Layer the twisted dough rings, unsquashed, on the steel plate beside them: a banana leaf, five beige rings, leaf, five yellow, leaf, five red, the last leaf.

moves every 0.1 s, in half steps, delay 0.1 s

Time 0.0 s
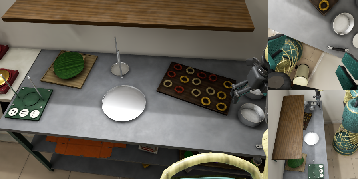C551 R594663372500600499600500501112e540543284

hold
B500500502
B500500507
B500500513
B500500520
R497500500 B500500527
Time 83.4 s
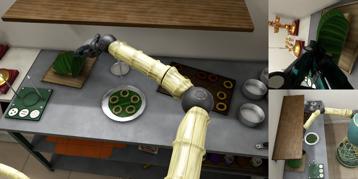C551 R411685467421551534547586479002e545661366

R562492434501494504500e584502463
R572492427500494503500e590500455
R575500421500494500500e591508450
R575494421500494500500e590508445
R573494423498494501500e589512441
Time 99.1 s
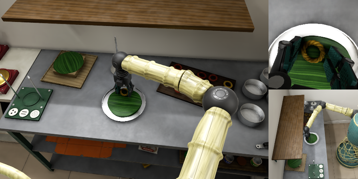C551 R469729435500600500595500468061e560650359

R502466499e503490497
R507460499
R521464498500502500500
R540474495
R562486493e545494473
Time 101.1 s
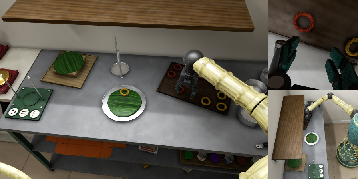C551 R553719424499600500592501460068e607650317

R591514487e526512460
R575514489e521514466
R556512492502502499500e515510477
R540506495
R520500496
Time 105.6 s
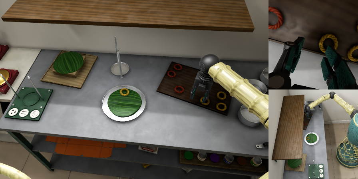C551 R565722419500600500591500458049e612651309

R386500504e467492548
R386498504e463492552
R387498506e462492551
R386500504e457494554
R386500504e454494554
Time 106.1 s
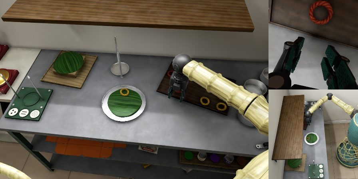C551 R535722421501600500591499458049e603649323

R387498506e450492555
R387498506e445492556
R386498504e443494556
R386500504e440498556
R386500504e436494554
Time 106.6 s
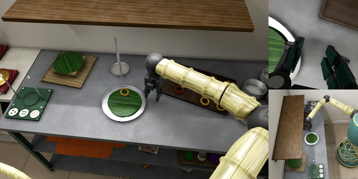C551 R505722422501600500591499457049e589647338

R389500505e430492554
R389500505e429498552
R389498505e429502549
R392500505e426498546
R405500505e431496539
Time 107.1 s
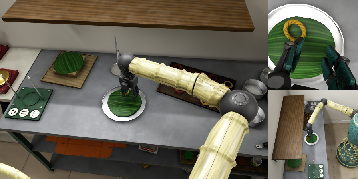C551 R475722424501600500591499458049e570646353

R422500503e440498532
R440500501e460502521
R459500501
R479498502
hold
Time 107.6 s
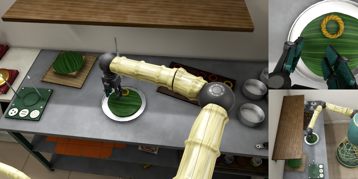C551 R455722425501600500591499458049e555646361

hold
R502500499
hold
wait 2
R502500499
hold
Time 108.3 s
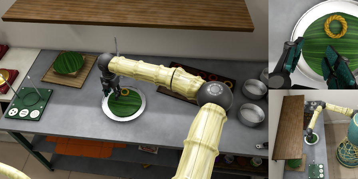C551 R454722425500600500591500458049e555645361

hold
R500500500
hold
R500498500
R500496500
R500492500
R503488500
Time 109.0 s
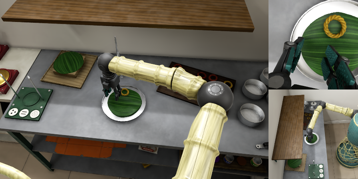C551 R455722425500600500591500458050e555645361

R514488498
R531490497e528502487
R553494497e543506480
R571498498e552500472
R588498496e566502463
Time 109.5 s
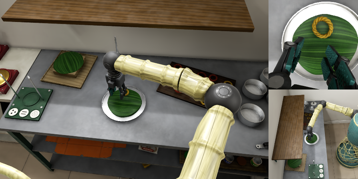C551 R464719424500600500591500458049e560645358

R600498494e575506455
R608500495e574502451
R611502495e571500448
R611498495e570506446
R611496495e564508449
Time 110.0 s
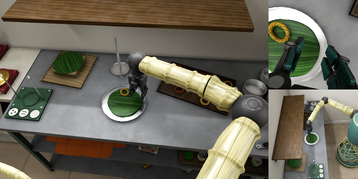C551 R492719423500600500591500458050e579645346

R613500494e561506446
R611500495e559502443
R611500495e555506444
R611498495e552506443
R610500494e546510449
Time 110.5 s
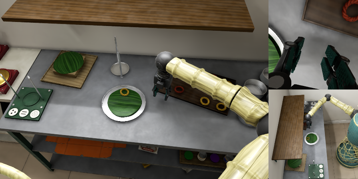C551 R522719422500600500591500458050e596647330

R610500494e543508448
R611500495500500500518e540508448
R611500495e535508452
R610502494e532510455
R608506495e529510457
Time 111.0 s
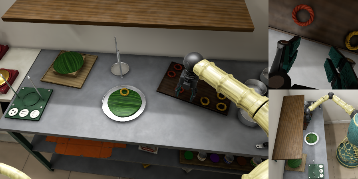C551 R552719420499600500591501458067e608649316

R600512494e524514464
R586516496e518510472
R567514496e513508478
R548506499e510508484
R530504498
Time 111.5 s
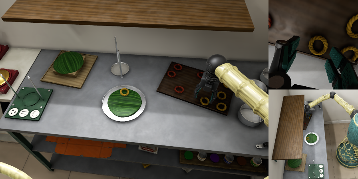C551 R576723419499600500591501458067e614652306

R513500500
hold
hold
hold
hold
hold
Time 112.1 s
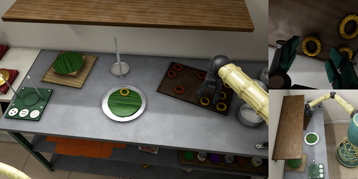C551 R578723419500600500591500458067e615653305

R497498500
hold
R497498500
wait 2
R496502501
R493508501
R496518501499500498500
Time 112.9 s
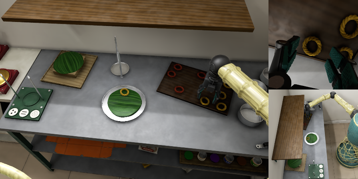C551 R578723419500600500591500458068e615653305

R497526500
R500530500
R500528500
R499520498
R497510500
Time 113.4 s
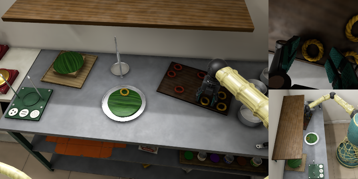C551 R578730419500600499591499458068e614654306

hold
R499500498
R499500498500500500479
hold
hold
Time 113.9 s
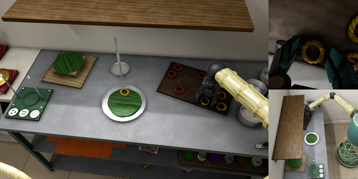C551 R577732419500600499591500458066e614655306

hold
hold
hold
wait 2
R500488500
R499478498
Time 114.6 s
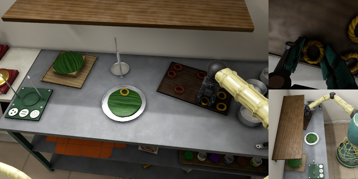C551 R577732419500600499591500458047e614655306

R496468498e502496496
R490464501
R476466502
R457474502
R437484503
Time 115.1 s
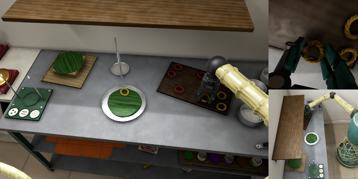C551 R575724419500600499591500458047e614653306

R422494503e483496527
R403500503e477498538
R393500504e474496540
R387498506e466492550
R386500504e463494552
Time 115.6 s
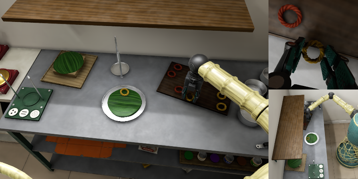C551 R553722420501600499591499458047e609651315

R386500504e462494551
R386498504e459492550
R387498506e453494556
R387498506e450494555
R388500503e447494555
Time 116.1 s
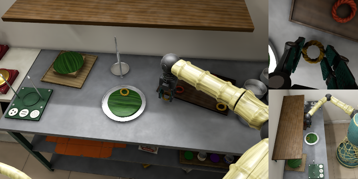C551 R523722422501600499591499458047e597649329

R388500503e444496555
R388500503e440492553
R388500503e437496553
R388500503e432494552
R389498505e430496551
